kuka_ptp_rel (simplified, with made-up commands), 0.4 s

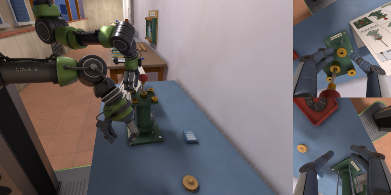R joints -13 -21 104 -33 -57 -123, 372 -204 896, 0 0 -100, -85 52 0, 40, tips 0 -30 146, 12 28 146, -12 28 147. L joints -35 3 93 -40 -98 -90, 445 49 964, 0 0 -100, 50 87 0, 41, tips 0 30 145, 12 -29 147, -12 -29 147. Torso joints 821. Base. Camera 378 -580 1259, 18 86 -49, 98 -20 1

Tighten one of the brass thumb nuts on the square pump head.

R: PTP_REL {A1 -0.01, A2 -0.08, A3 0.08, A4 -0.02, A5 0.02, A6 0.03}
R: GRIP(40.8)
L: PTP_REL {A1 0.50, A2 2.28, A3 -4.41, A4 1.77, A5 -5.74, A6 10.67}
L: GRIP(41.4)
